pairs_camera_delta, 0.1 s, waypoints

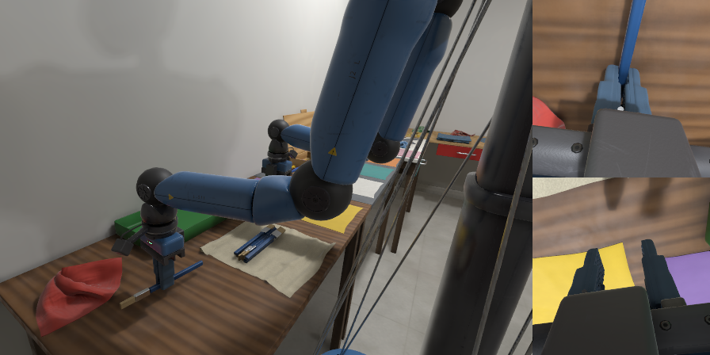R 32 56 993, -5 95 32, -84 -21 50, 40. L -226 229 620, -5 95 32, 77 24 -60, 8. Base. Camera 456, 4 -95 -32

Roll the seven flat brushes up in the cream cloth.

R: position x=+0 y=+1 z=-1 | L: position x=+1 y=-8 z=-2 rotation rx=+0.3 ry=+0.0 rz=+0.0 grip=-8 | base forward=+0 left=+0 turn_left=+0.0
